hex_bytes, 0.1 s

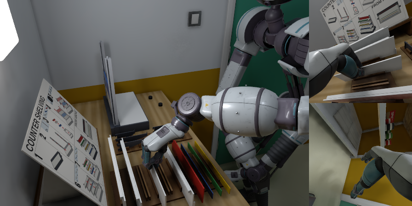R 432 1171 1106, -1 73 68, -100 -3 2, 119, tips 21 -14 152, 30 130 154, 6 130 154. L -20 594 628, -13 99 -3, 86 13 50, 0, tips 22 -47 154, 25 -70 155, 9 -54 93. Base. Camera 1534, -1 48 88, 100 3 0

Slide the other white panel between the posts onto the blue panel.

800800800800800800000800800800800800800800800800800800800800800800FFF8077D87EE8048247EF800800800800800800
